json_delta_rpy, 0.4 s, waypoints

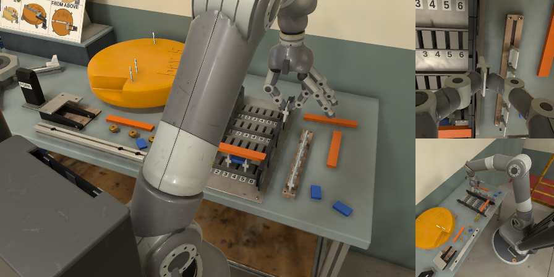R 608 30 140, 3 -8 -100, 25 -96 9, 3, tips 0 -15 175, 30 115 165, 0 11 178, -30 115 165. Base. Camera -173 -279 672, 62 47 -63, 60 -80 0

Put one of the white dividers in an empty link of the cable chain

{"arm": {"position": {"x": -75.8, "y": 68.2, "z": -20.0}, "rotation": {"roll": -0.2, "pitch": 0.2, "yaw": 0.3}, "grip": 0.00, "thumb": {"thumb_x": 0.0, "thumb_y": 1.0, "thumb_z": 0.1}, "index": {"index_x": 0.0, "index_y": 0.1, "index_z": -0.1}, "middle": {"middle_x": 0.0, "middle_y": -3.3, "middle_z": 0.2}, "ring": {"ring_x": 0.0, "ring_y": 0.1, "ring_z": -0.1}}, "base": {"forward": 0.3, "left": 0.0, "turn_left": 0.0}}
